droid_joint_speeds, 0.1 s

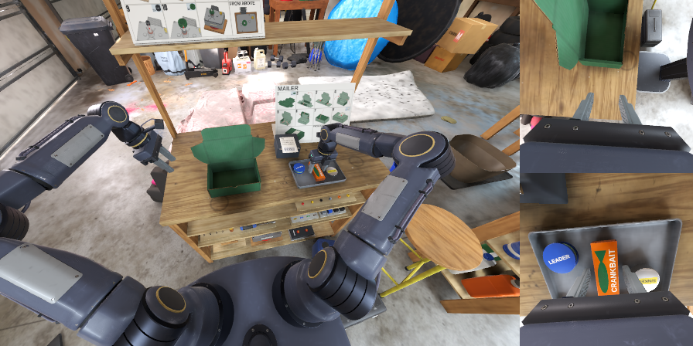R joints 42 45 34 80 -49 63 8, 518 -396 908, 0 1 -100, -1 -100 -1, 58. L joints 40 45 67 77 -41 84 -67, 526 222 1081, 0 -34 -94, -100 1 0, 46. Torso joints 554. Base. Head -12 52. Camera 47 -16 1561, 61 -12 -79, -20 -98 0

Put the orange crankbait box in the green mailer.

[-0.01, 0.06, -0.04, 0.01, -0.03, -0.07, 0.02, 0.47, 0.00, 0.00, 0.00, 0.00, 0.00, 0.00, 0.00, 0.58, 0.000, 0.000, 0.000, 0.00, 0.00, 0.00]
